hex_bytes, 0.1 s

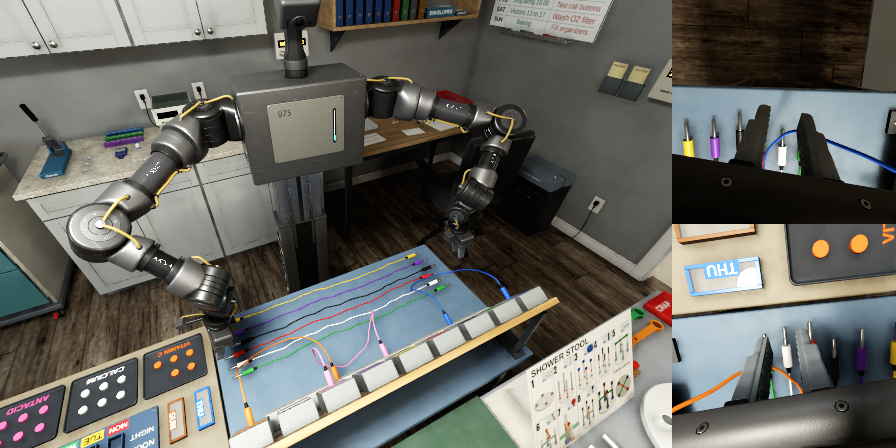R -339 832 449, -19 97 -13, -53 1 85, 24. L 433 817 815, 22 97 5, 25 0 -97, 27. Base. Camera 944, -1 64 77, 100 1 0

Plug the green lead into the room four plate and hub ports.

7CB7B08B882582A807C8E7EA8528F28028207ECC1F800800800
